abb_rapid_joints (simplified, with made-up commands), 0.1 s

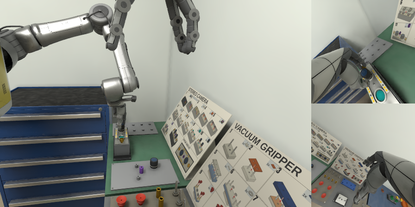R joints 81 84 -39 98 -93 93 -146, 569 -336 498, 0 0 -100, 100 0 0, 104, tips 9 -10 133, 25 112 135, 7 113 135, -11 113 131. L joints 108 35 -127 103 -88 74 -18, 527 191 108, 0 0 -100, -15 -99 0, 43, tips 14 -21 134, 26 -80 135, 7 -80 135, -11 -44 71. Torso joints 792. Base. Camera 516 -672 509, 19 93 -32, 98 -19 4
T_ROB_R: MoveAbsJ [81.0,84.3,-39.2,98.5,-93.2,92.6,-145.8], v10, fine, tool0;
T_ROB_R: g_MoveTo 103.7;
T_ROB_R: Set_thumb [8.8,-10.0,133.1];
T_ROB_R: Set_index [24.9,112.3,134.9];
T_ROB_R: Set_middle [6.5,112.7,135.3];
T_ROB_R: Set_ring [-11.4,113.1,131.3];
T_ROB_L: MoveAbsJ [108.0,35.3,-127.2,102.5,-88.4,74.3,-18.2], v10, fine, tool0;
T_ROB_L: g_MoveTo 42.5;
T_ROB_L: Set_thumb [13.8,-21.3,134.1];
T_ROB_L: Set_index [25.8,-80.1,135.5];
T_ROB_L: Set_middle [6.7,-80.0,135.5];
T_ROB_L: Set_ring [-10.7,-43.7,71.0];
Set_torso [792.2];
Set_base [0.0,0.0,0.0];

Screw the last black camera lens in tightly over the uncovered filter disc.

T_ROB_L: MoveAbsJ [109.2,36.4,-126.4,102.0,-85.3,76.2,-18.1], v100, fine, tool0;
T_ROB_L: g_MoveTo 42.7;
T_ROB_L: Set_thumb [14.1,-21.4,134.2];
T_ROB_L: Set_index [25.8,-80.4,135.5];
T_ROB_L: Set_middle [6.5,-80.7,135.7];
T_ROB_L: Set_ring [-10.7,-43.7,71.1];
Set_base [0.0,-0.1,0.0];
